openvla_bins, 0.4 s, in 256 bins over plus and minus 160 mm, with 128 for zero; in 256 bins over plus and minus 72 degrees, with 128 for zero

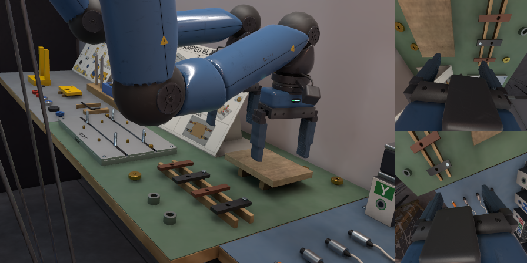R 160 39 807, -7 95 29, 93 -5 38, 94. L 80 -30 992, -9 94 34, -92 5 -38, 94. Base. Camera 429, 8 -95 -31

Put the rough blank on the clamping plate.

128 128 128 128 128 128 255 128 128 128 128 128 128 255 164 88 145
